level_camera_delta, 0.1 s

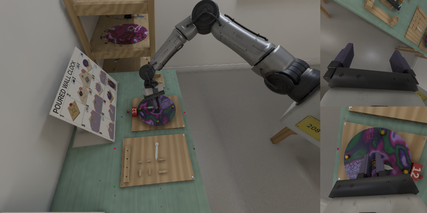R -11 595 476, 26 82 -52, -90 0 -45, 14. L 405 385 -182, -59 81 2, -31 -25 92, 94. Base. Camera 659, 0 79 62, 100 -1 0

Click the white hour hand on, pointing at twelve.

R500498500500500500486 L500499500 B500500500
